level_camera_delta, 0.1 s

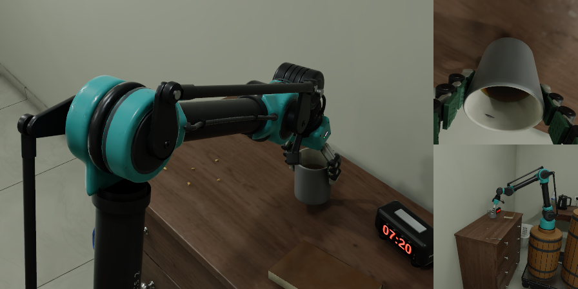R 170 893 1143, 18 95 26, -83 0 56, 77. Camera 988, -2 58 81, 100 3 0

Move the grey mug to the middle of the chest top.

R463499506500500500485
